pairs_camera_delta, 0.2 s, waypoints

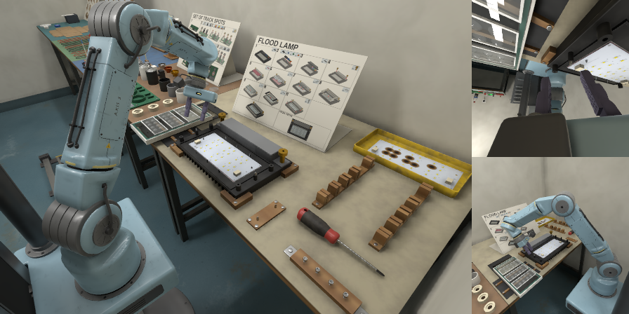R -156 -144 855, -25 96 16, 96 27 -11, 43. Base. Camera 499, -3 -79 -61

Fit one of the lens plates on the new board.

position x=-13 y=-16 z=+22 rotation rx=+8.5 ry=-9.9 rz=-8.8 | base forward=+0 left=+0 turn_left=+0.0
